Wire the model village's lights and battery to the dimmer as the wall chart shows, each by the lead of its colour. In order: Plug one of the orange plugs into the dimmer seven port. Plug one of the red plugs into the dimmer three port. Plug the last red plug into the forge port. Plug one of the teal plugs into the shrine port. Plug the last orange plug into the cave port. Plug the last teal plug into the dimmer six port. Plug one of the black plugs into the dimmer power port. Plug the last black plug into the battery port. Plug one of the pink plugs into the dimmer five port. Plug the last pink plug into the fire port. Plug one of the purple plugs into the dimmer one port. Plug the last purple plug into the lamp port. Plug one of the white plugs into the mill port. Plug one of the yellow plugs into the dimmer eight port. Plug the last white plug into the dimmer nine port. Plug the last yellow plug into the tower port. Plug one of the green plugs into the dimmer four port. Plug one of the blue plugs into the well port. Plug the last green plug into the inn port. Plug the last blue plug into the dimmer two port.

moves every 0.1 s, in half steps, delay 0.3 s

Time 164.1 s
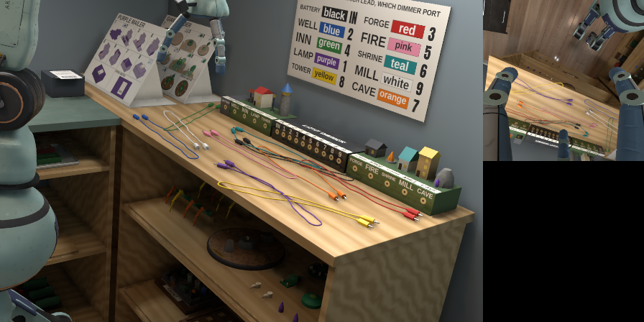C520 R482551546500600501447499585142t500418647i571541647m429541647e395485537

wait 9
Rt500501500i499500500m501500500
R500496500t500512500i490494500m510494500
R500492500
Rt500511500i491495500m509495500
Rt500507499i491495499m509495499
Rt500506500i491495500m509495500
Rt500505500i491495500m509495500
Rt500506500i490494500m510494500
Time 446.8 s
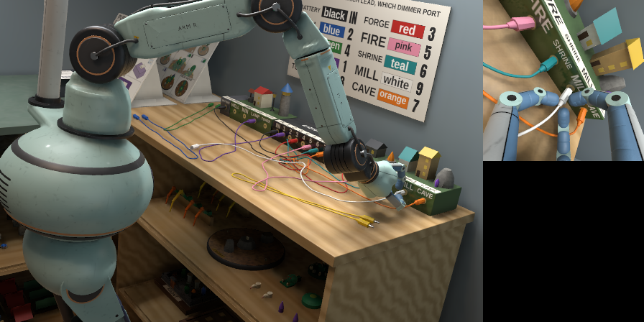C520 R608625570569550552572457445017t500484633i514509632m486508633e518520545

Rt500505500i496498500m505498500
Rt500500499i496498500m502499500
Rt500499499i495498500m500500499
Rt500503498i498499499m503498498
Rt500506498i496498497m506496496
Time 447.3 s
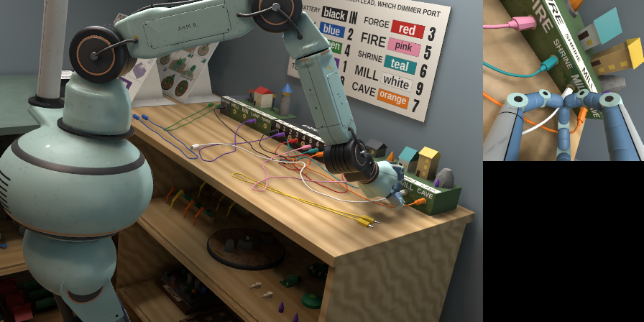C520 R608625570569550552572457446004t500491634i508505633m491506634e518520545

Rt500507497i496498496m507495495
R503500503i495497495m508494494
R510500508i497498497m507495495
R515500512t500506496i497498497
R517500512i496497497m508494494
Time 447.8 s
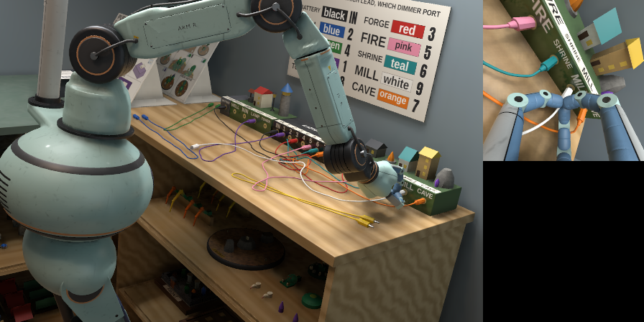C520 R608625570569550552572457445001t500491633i505503631m491506634e518520545

R517500512t500507496m509494494
R516498514i495497497
R513500511
hold
hold
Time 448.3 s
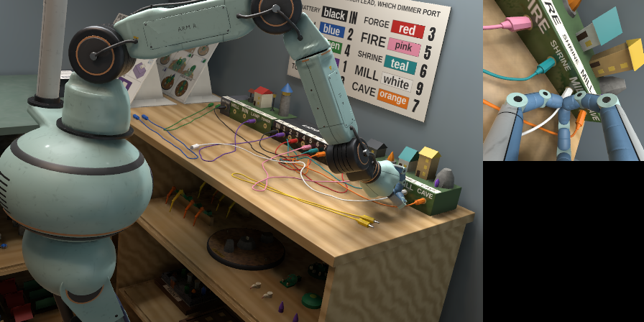C520 R610625571569550552572457445001t500491633i505503631m491506633e518521546

hold
R515500512
R515498512
R517500512
R517502511
hold
R517500512
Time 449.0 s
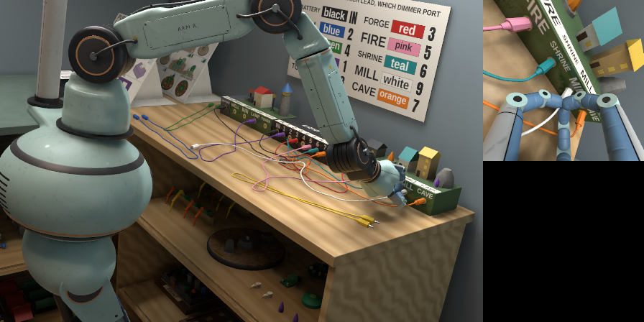C520 R610625571569550552572457445001t500490633i505503631m491506633e518521546

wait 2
R508500507
R500500500i496498497
Rt500503497i500500498m504497496
Rt500494499i508504500m496501498
Rt500488500i513507502m491504499
Rt500487501m490505501
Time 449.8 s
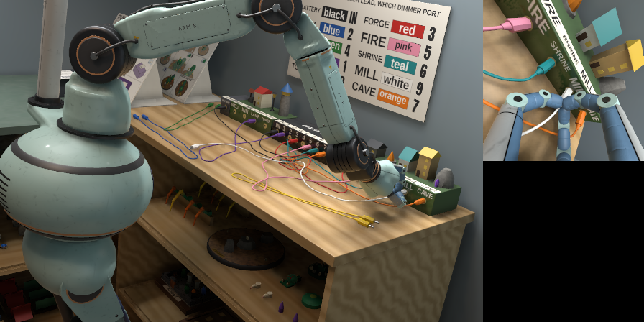C520 R610625571569550552572457445001t500491633i505503631m491506633e518520546

R500500500t500492501i508505502m492505501
Rm496502501
hold
hold
R497500497
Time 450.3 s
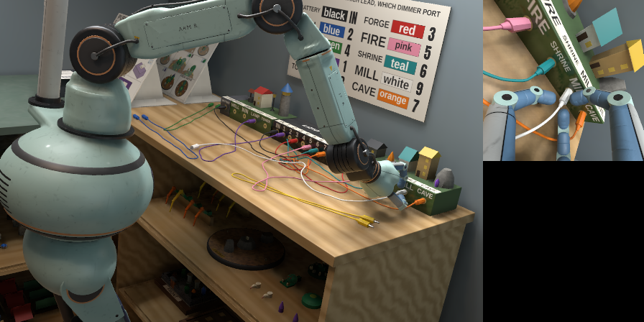C520 R610625572569550552572457446025t500478633i517510633m483510632e518521546

R493498495
R486496491
R481494487m499500500
R486494491
hold
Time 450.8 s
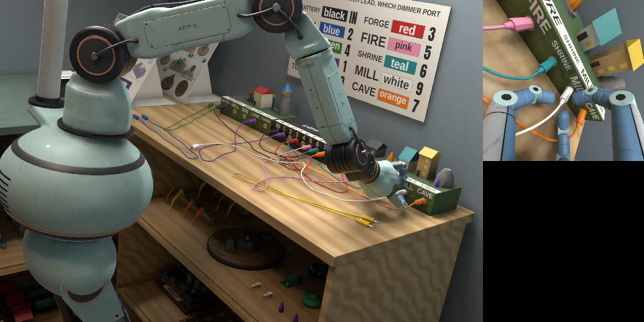C520 R609625571569550552572457446027t500478633i518511633m482511633e518520546

hold
hold
R490490492
R478480484
R465466473499502502500
R457460467499508504500m501500500
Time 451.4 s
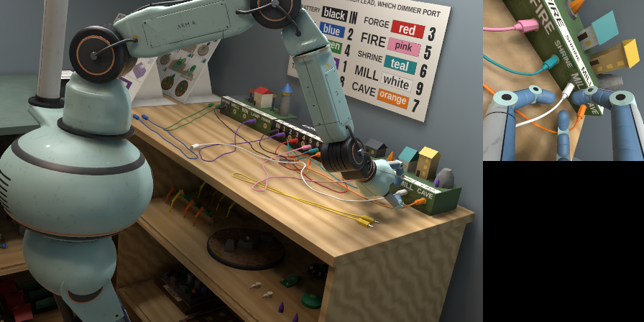C520 R606624569569550552572457446027t500478633i518511633m481511633e517518545

R454464468499522508500
R455474471499538515500
R459484477499550521500
R463492478497556525500
R465496479497556525500
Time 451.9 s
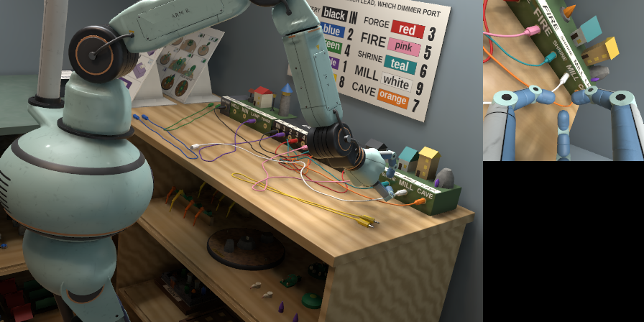C520 R597615562572552546568459440027t500478633i518511633m481511633e510506543

R469500480499552521500
R472502483499546519500
R478502485498540518500
R479502486498536516500
R483504489498532512500
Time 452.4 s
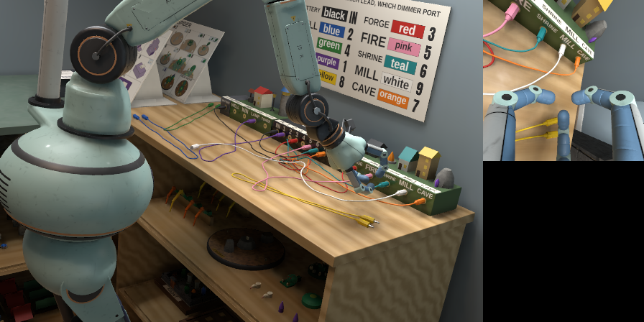C520 R587613554574567510540469413027t500478633i518511633m482511633e502493553

R484504490498528512500
R486504491498524512500
R488504491498524510500
R488506491499522508500
R486508491499522508500
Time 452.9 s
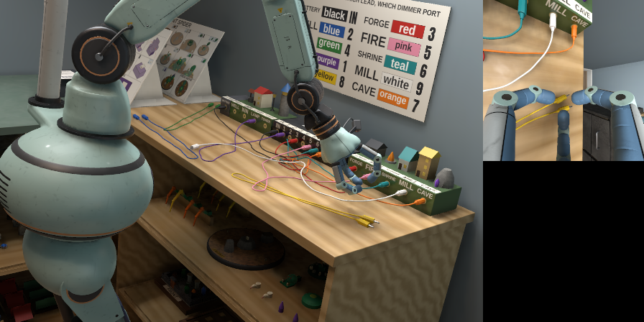C520 R581614550563576487515472405027t500478633i518511633m482511633e499490558

R489510490499522508500
R495522492499516508500
R501534492500510506500
R505536493
R504528495500502500500
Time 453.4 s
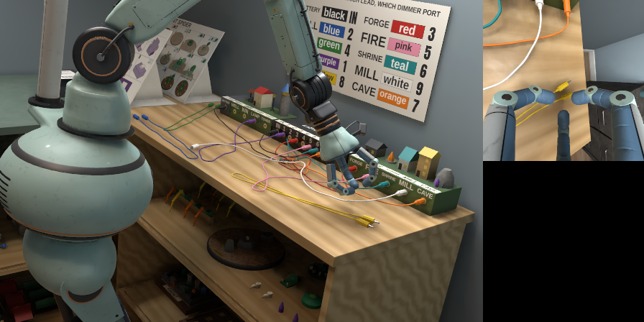C520 R578616547553581475497472404027t500478633i518511633m482511633e499491561

R503514497
hold
hold
hold
R510502497500508500500
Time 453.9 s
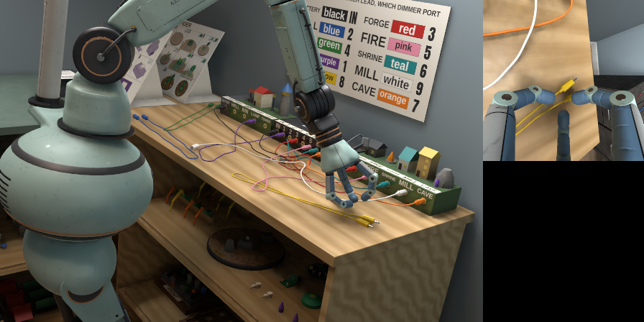C520 R578624546550582472494472404027t500478633i518511633m482511633e503496561

R517504494500518500500
R525508490500526500500
R528510487498530499500
R526514488498528499500
R520516492500520500500
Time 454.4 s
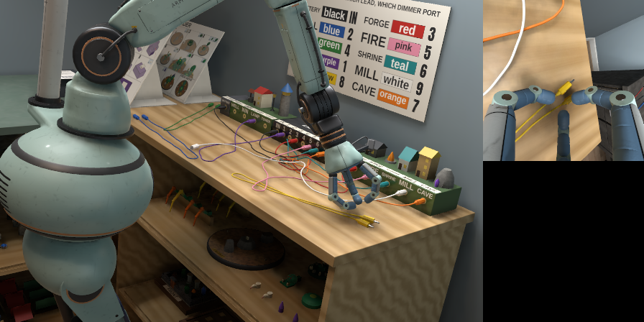C520 R581624544547582468485472405027t500478633i518511633m482511633e505498562

R517518495
R513518500501500498500
R514514509501490498500
R515504516500480500500
R515502518500474500500m499500500
